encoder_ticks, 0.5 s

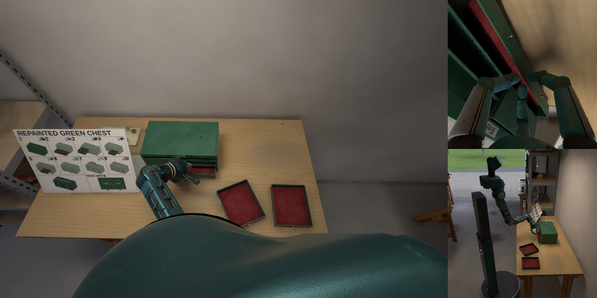R joints -10 12 79 -52 -80 -75, 530 -34 71, 34 -14 -93, -8 98 -18, 15, tips 0 -15 152, 17 10 151, -11 7 151. Torso joints 845. Base. Head -26 57. Camera 94 -30 876, 49 -23 -84, -43 -90 0
1930,2189,2943,1452,1132,1200,15,0,-15,152,17,10,151,-11,7,151,845,0,0,2048,1757,2701

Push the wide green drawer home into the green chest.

1858,2052,2906,1216,1181,1590,30,0,-23,152,20,11,152,-20,12,152,845,0,0,2048,1757,2701
